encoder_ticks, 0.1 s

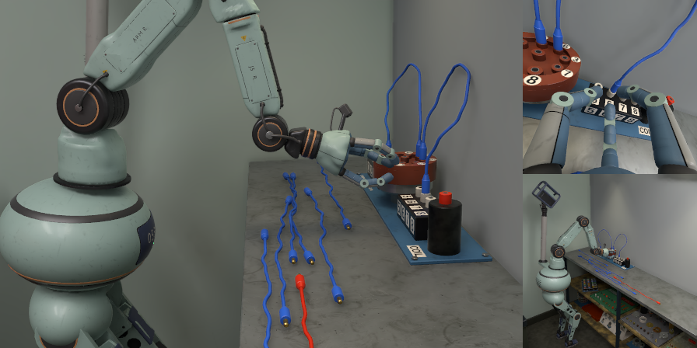R joints 12 32 127 -9 -59 99, 587 -101 126, 95 -8 -32, -11 -99 -9, 25, tips 0 -21 147, 18 10 147, -18 10 147. Torso joints 276. Base. Camera 331 -1282 432, 0 97 -25, 100 -1 -5
2186,2415,3494,1950,1377,3176,25,0,-21,147,18,10,147,-18,10,147,276,0,0,2048

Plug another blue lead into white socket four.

2143,2342,3522,1985,1534,3280,25,0,-21,147,18,10,147,-18,10,147,276,0,0,2048
